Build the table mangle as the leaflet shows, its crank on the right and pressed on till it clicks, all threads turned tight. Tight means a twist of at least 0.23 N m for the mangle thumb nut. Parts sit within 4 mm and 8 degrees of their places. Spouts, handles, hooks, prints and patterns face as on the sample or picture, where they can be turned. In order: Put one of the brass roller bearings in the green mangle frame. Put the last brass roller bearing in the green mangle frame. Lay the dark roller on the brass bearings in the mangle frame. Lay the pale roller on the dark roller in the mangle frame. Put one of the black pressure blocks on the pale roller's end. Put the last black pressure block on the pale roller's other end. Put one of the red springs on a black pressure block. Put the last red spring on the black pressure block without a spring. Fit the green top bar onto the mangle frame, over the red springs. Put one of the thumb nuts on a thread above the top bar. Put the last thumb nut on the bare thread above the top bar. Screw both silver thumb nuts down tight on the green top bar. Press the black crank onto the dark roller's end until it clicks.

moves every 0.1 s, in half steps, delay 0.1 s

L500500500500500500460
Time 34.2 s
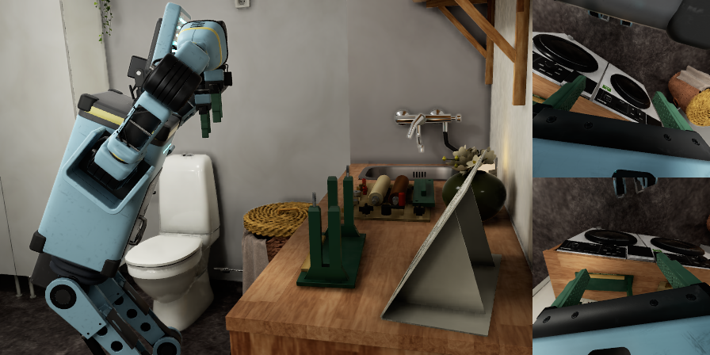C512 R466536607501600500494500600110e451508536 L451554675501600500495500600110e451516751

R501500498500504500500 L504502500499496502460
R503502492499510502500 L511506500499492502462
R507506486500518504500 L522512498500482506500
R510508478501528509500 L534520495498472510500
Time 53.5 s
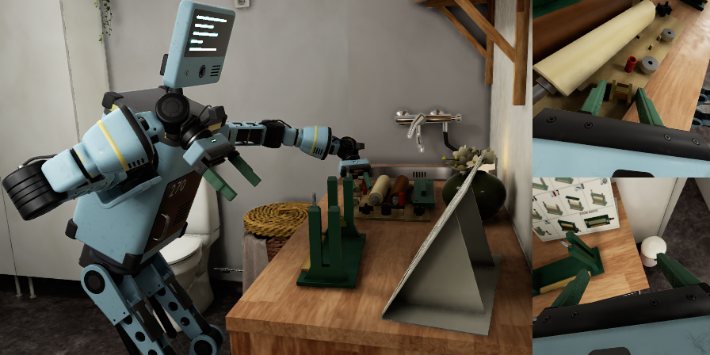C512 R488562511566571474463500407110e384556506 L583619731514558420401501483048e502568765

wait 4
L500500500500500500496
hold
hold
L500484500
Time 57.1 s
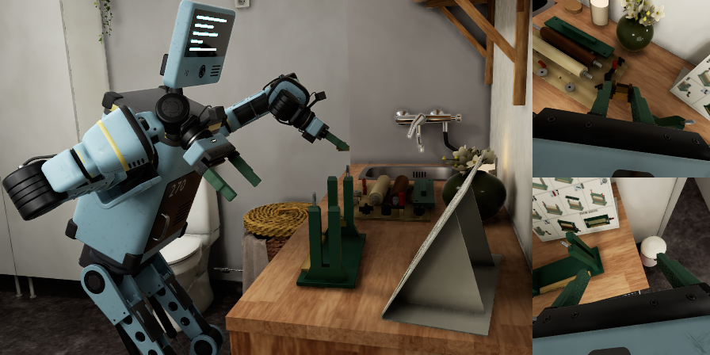C512 R488562511566571474463500407110e384556506 L556563639579560511512502401031e518524710

L490492475498486495500e484476451
L495498490499492497500e489486477
Le495494490
hold
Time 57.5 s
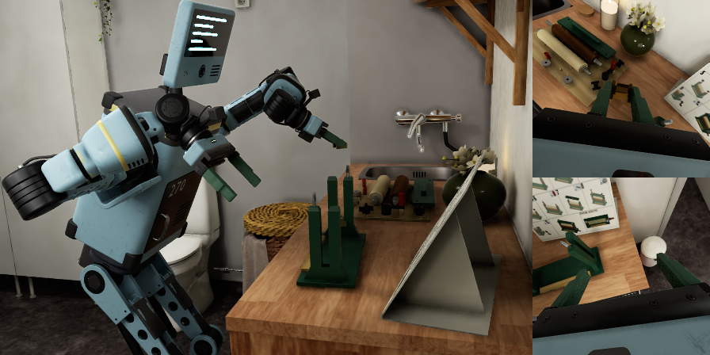C512 R488562511566571474463500407110e384556506 L553560632580557520524500403031e515519697

hold
hold
B501499497
B504495488
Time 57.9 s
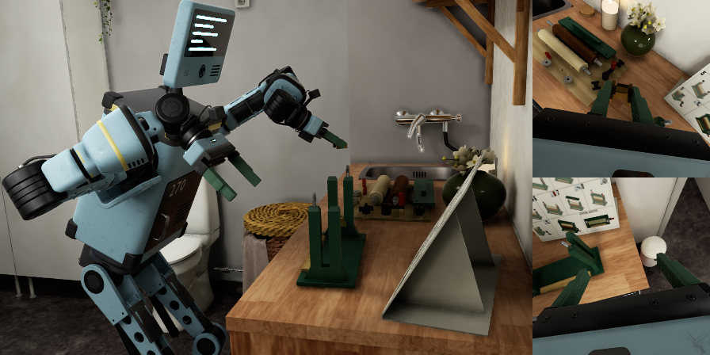C512 R488562511566571474463500407110e384555506 L553560632580557520524500403031e515519697

B508489473
B513482458
B517477446
L500500494 B520473437
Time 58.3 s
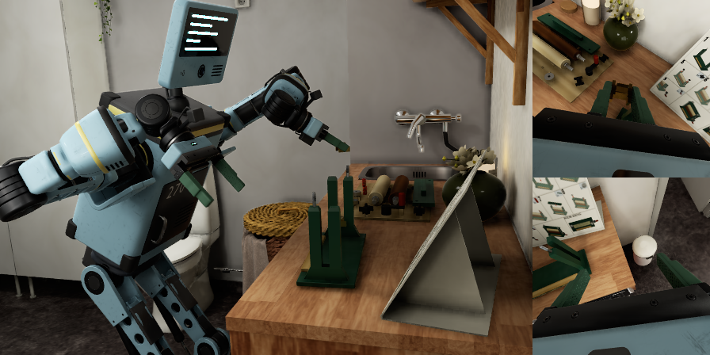C512 R476562498563571467454500411110e375555503 L553560612581557512515500401031e520519684

B521471431
B522470428
B521471430
B520473435
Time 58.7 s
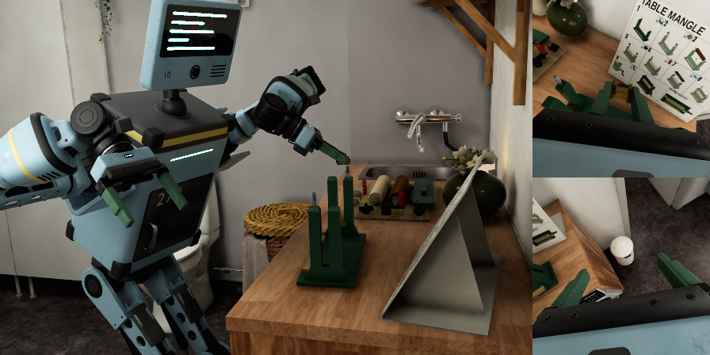C512 R447562471555571455437500423110e350555498 L546560567582557495494501400031e528519646

L499500502498500499500 B517476443
B514481455
B510487468
B505493483
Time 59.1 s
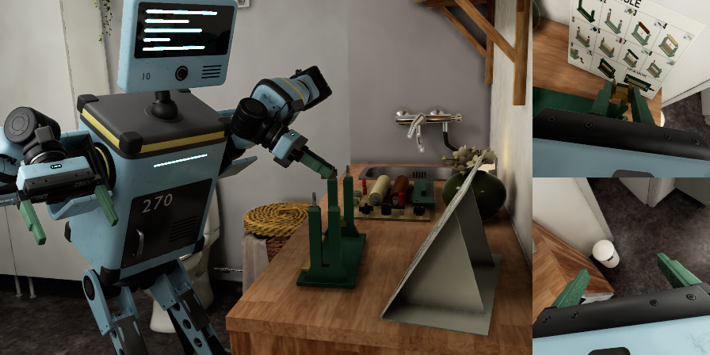C512 R421562456547571447425500434110e328555498 L534560534581556482478500402031e529519612

hold
L500498504
hold
hold
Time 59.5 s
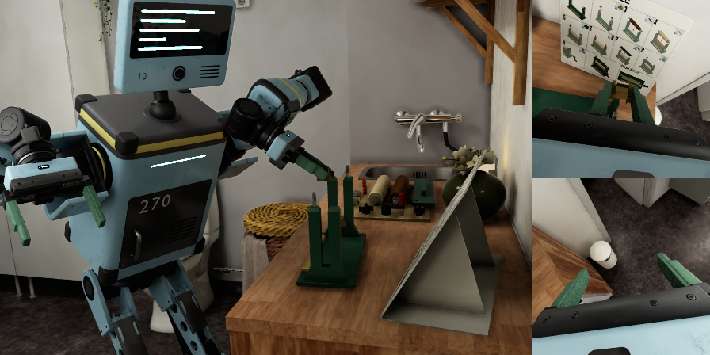C512 R418562455546571446424500435110e324555499 L532560532580556480476500403031e528519607

hold
hold
hold
hold
L501508503
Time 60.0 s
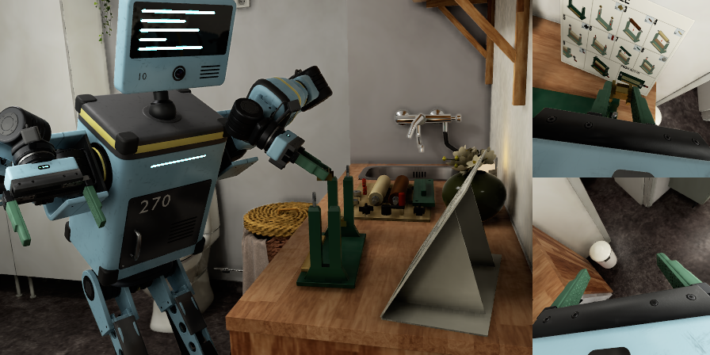C512 R418562455546571446424500435110e324555499 L532560532580556480476500403031e528519607

L502514505
L504516506
L505514504502498501500
hold
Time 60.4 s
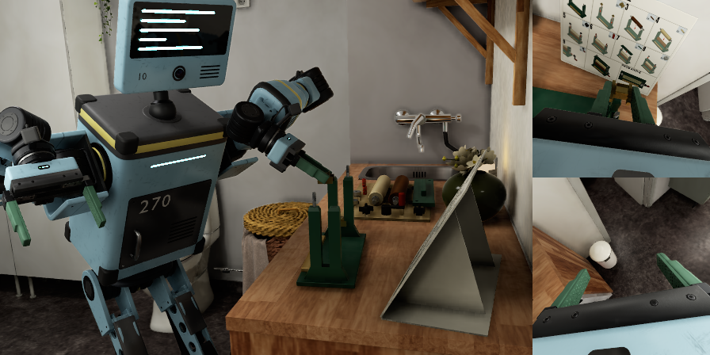C512 R418562455546571446424500435110e324555499 L532563532580556480476500403031e529520607

L500502500
hold
hold
L492512497
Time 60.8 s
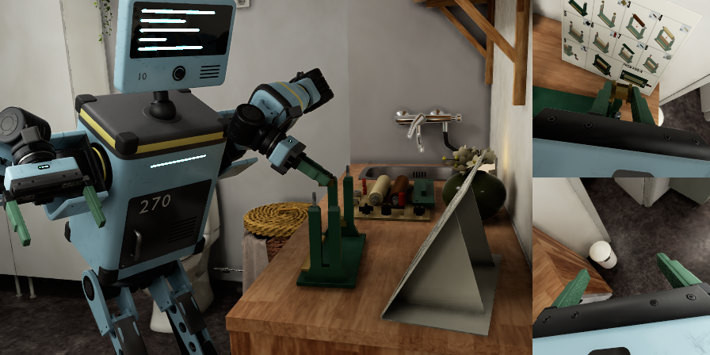C512 R418562455546571446424500435110e324555499 L533564532580557482477501403031e529521607

L487524495498502499500
L489530496
L494532498
L498532499
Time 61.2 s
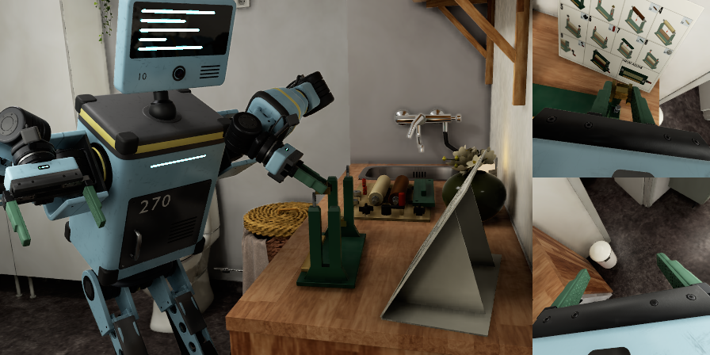C512 R418562455546571446424500435110e324555499 L531569532580556480476500403031e529523605

L500532500
L500532500
L498532499
L498530499
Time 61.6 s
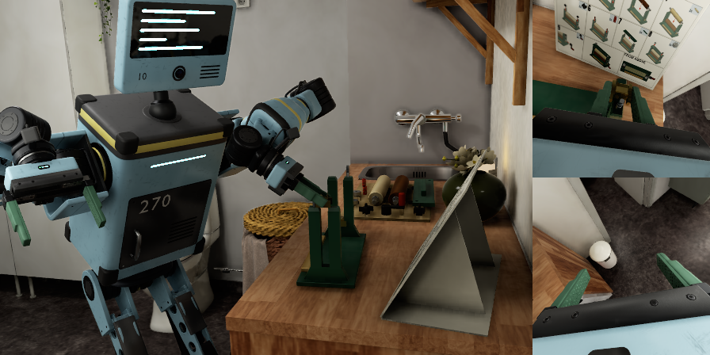C512 R418562455546571446424500435110e324555499 L531576532580556480476500403031e530527603

L499534502
L499546502e503518492
L500558500e499526485
L498564499e500532483
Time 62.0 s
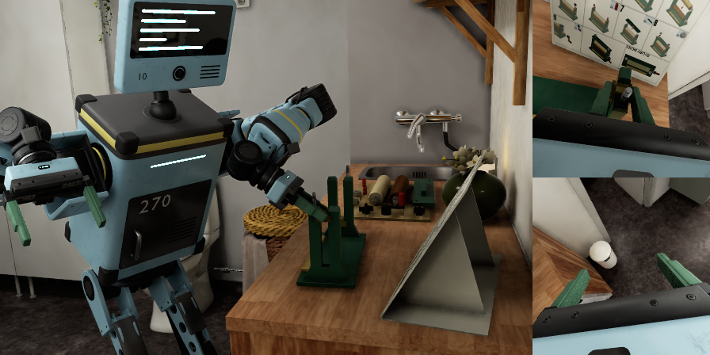C512 R418562455546571446424500435110e324555499 L531585532580556480476500403031e531530601

L497566501
L497568501
L497568501
L497556501
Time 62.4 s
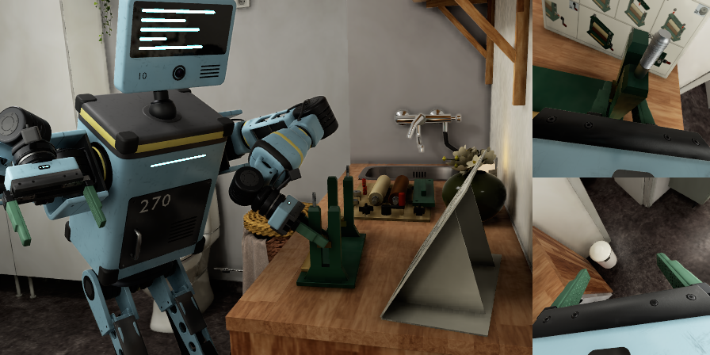C512 R418562455546571446424500435110e324555499 L531600532580556480476500403031e531538598

L497546501
L497532501
L497522501
hold
